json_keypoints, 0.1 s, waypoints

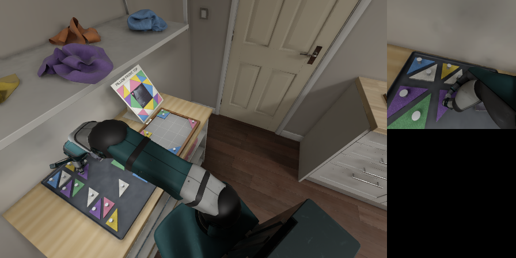R 616 404 33, -25 26 -93, 97 8 -24, 3, tips 15 34 125, 16 60 125, 7 44 71. Base. Camera 4 130 769, 54 -37 -76, -56 -83 0
{"arm": {"points": [646.2, 373.6, 144.7, 605.0, 403.6, 35.5, 627.1, 405.3, 30.0], "thumb": [15.3, 33.9, 125.0], "index": [15.6, 59.7, 125.4], "middle": [6.7, 43.8, 71.2]}, "base": [0.0, 0.0, 0.000]}

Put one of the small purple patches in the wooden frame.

{"arm": {"points": [645.4, 345.8, 189.0, 605.1, 375.9, 79.6, 624.4, 377.5, 74.7], "thumb": [15.5, 37.6, 124.2], "index": [15.7, 57.4, 125.0], "middle": [6.6, 43.7, 70.9]}, "base": [0.1, 0.0, -0.001]}
